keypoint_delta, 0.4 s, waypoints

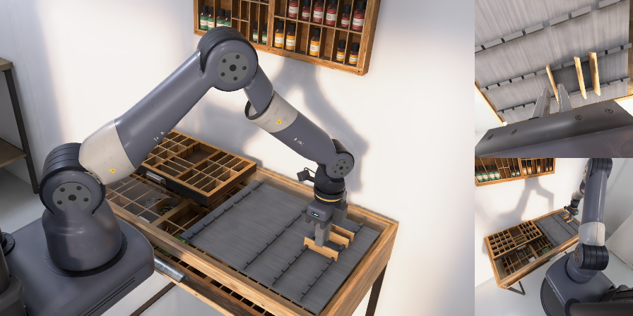R 223 725 853, 1 100 0, 60 -1 80, 17. Base. Camera 780, 1 51 86, 100 -3 0

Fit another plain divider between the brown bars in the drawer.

R501525500509500513489501487 B500500500
